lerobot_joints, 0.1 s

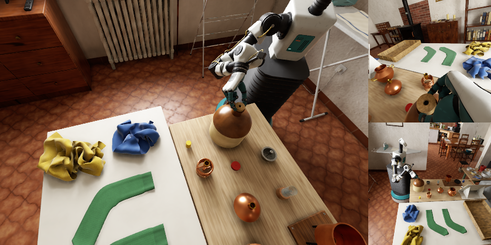R joints 32 40 133 25 -92 90, 548 -325 237, 58 44 -68, 61 -79 1, 22, tips 15 20 124, 15 70 125, 6 45 63, -10 43 56, -22 42 51. Torso joints 200. Base. Camera 1016 -521 794, -53 -3 -85, -14 99 5
{"j1.pos": 31.5, "j2.pos": 39.7, "j3.pos": 132.7, "j4.pos": 24.6, "j5.pos": -92.5, "j6.pos": 90.4, "grip.pos": 23, "thumb_x.pos": 15.4, "thumb_y.pos": 20.3, "thumb_z.pos": 124.1, "index_x.pos": 15.3, "index_y.pos": 70.3, "index_z.pos": 125.3, "middle_x.pos": 6.2, "middle_y.pos": 44.6, "middle_z.pos": 63.1, "ring_x.pos": -10.4, "ring_y.pos": 42.6, "ring_z.pos": 55.7, "little_x.pos": -22.2, "little_y.pos": 42.0, "little_z.pos": 51.0, "t1.pos": 199.5, "forward.pos": 0.0, "left.pos": 0.0, "turn_left.pos": 0.0}

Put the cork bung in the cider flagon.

{"j1.pos": 31.4, "j2.pos": 39.7, "j3.pos": 132.5, "j4.pos": 24.6, "j5.pos": -92.4, "j6.pos": 90.3, "grip.pos": 7, "thumb_x.pos": 15.9, "thumb_y.pos": 33.4, "thumb_z.pos": 121.7, "index_x.pos": 16.9, "index_y.pos": 57.3, "index_z.pos": 122.7, "middle_x.pos": 6.2, "middle_y.pos": 44.7, "middle_z.pos": 63.1, "ring_x.pos": -10.6, "ring_y.pos": 42.8, "ring_z.pos": 55.4, "little_x.pos": -21.8, "little_y.pos": 42.0, "little_z.pos": 51.1, "t1.pos": 199.4, "forward.pos": 0.1, "left.pos": 0.2, "turn_left.pos": 0.0}
